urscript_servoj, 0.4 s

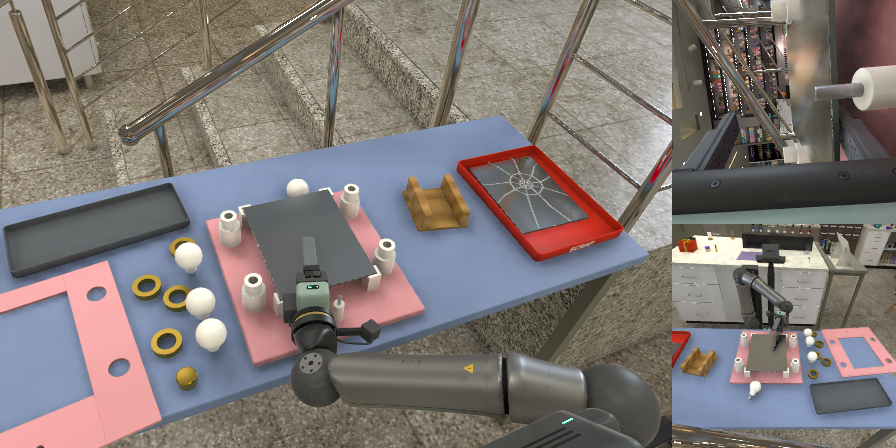R joints -62 -12 -9 122 -92 72 18, 442 173 949, 94 -32 -11, -12 0 -99, 85. Torso joints 136. Base. Camera -72 414 1626, 62 -34 -71, -41 -91 8
servoj([-1.0792, -0.2051, -0.1505, 2.1334, -1.6040, 1.2501, 0.3065])
rq_move(58)
set_torso([0.136])
set_base([0.000, 0.000, 0.0000])

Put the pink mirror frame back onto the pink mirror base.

servoj([-1.1086, -0.2315, -0.0803, 2.1577, -1.5574, 1.3381, 0.3044])
set_base([0.000, 0.000, 0.0001])
